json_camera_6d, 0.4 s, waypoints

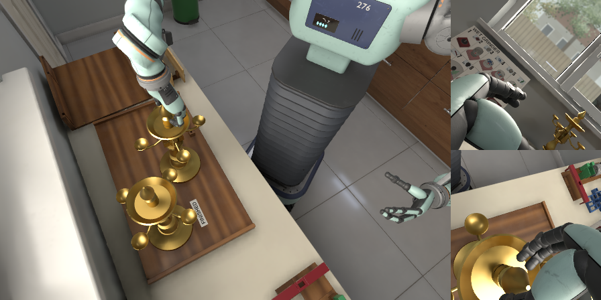R -142 -95 640, -39 18 90, 68 72 15, 39, tips 12 14 104, 20 65 105, 5 65 105. L 383 100 619, -92 -38 8, 36 -76 54, 81, tips 13 10 103, 18 -89 104, 3 -89 105. Camera 829, 2 -49 -87
{"right": {"position": [-0.142, -0.095, 0.640], "rotation": [0.627, -0.668, 0.401, 0.676, 0.722, 0.146], "gripper": 0.039, "thumb": [0.012, 0.014, 0.104], "index": [0.020, 0.065, 0.105], "middle": [0.005, 0.065, 0.105]}, "left": {"position": [0.383, 0.100, 0.619], "rotation": [0.142, -0.528, -0.837, 0.364, -0.759, 0.540], "gripper": 0.081, "thumb": [0.013, 0.010, 0.103], "index": [0.018, -0.089, 0.104], "middle": [0.003, -0.089, 0.105]}}

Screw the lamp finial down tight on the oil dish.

{"right": {"position": [-0.142, -0.097, 0.641], "rotation": [-0.174, -0.860, 0.479, 0.860, 0.104, 0.500], "gripper": 0.039, "thumb": [0.013, 0.013, 0.104], "index": [0.020, 0.065, 0.105], "middle": [0.005, 0.065, 0.105]}, "left": {"position": [0.383, 0.100, 0.619], "rotation": [0.142, -0.529, -0.837, 0.364, -0.758, 0.541], "gripper": 0.081, "thumb": [0.013, 0.010, 0.103], "index": [0.018, -0.089, 0.104], "middle": [0.003, -0.089, 0.105]}}
